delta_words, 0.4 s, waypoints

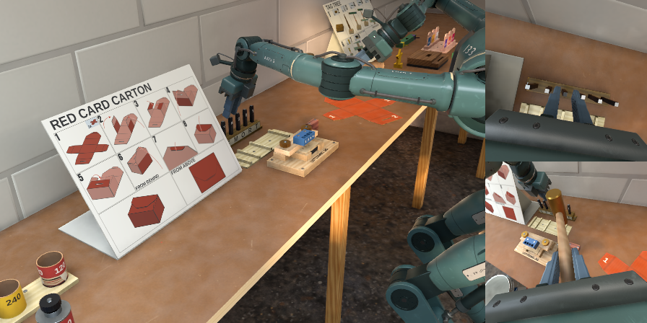R 288 411 1328, -75 66 3, 3 -1 100, 23. L -57 512 1285, -30 93 22, 59 0 81, 22. Base. Camera 613, -2 47 88, 100 4 0

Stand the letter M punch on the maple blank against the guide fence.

R right 1 up 3 tipleft 1 close 23 L right 1 down 11 near 1 ccw 1 B500500500
